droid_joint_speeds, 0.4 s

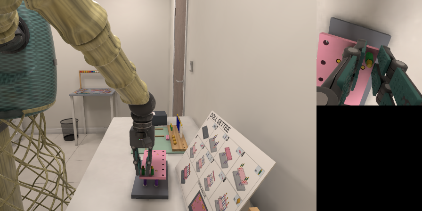R joints 118 65 25 123 -103 -51 -18, 525 -405 106, 0 0 -100, -96 28 0, 20. Torso joints 820. Base. Camera 412 -1042 493, 25 94 -25, 97 -25 0

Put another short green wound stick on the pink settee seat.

[0.10, -0.14, 0.11, 0.05, 0.19, -0.10, 0.10, 0.82, -0.002, 0.000, 0.000, 0.000]
